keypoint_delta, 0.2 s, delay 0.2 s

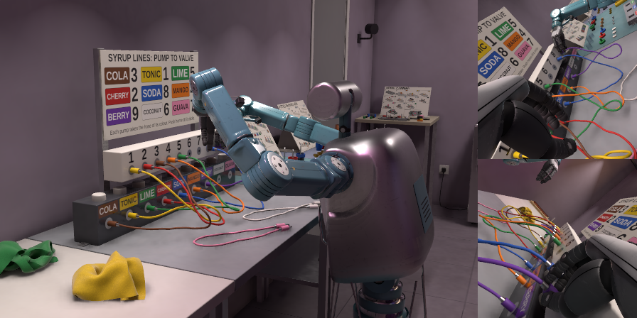R -64 323 2084, -27 90 -34, -40 -42 -81, 10, tips 15 34 124, 24 58 126, 6 60 125. L -83 232 1517, 0 98 19, 17 19 -97, 25, tips 15 -27 124, 24 -67 126, 6 -67 125. Base. Camera 520, 0 18 98, 100 0 0

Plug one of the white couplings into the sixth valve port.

R512480493504502506497498497t500497500i500504500m500503500 L499500501500499503501501495t500500500i500500500m500500500 B500500500
